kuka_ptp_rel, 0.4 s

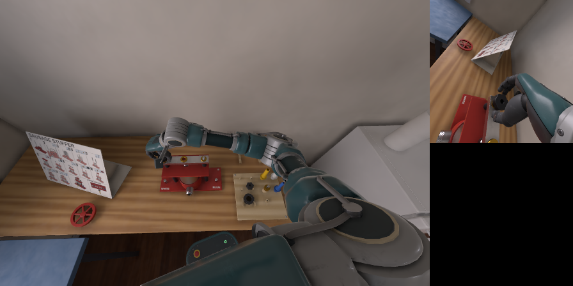R joints 46 26 -65 106 43 -65 14, 483 78 277, 2 0 -100, 59 81 2, 46, tips 15 17 124, 24 78 125, 6 77 125, -10 41 66, -22 39 60. Torso joints 900. Base. Camera 121 -27 839, 53 -18 -83, -33 -94 0

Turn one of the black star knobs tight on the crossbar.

PTP_REL {A1 9.29, A2 -2.16, A3 -4.00, A4 -15.87, A5 38.64, A6 -2.35, A7 -55.40}
GRIP(46.0)
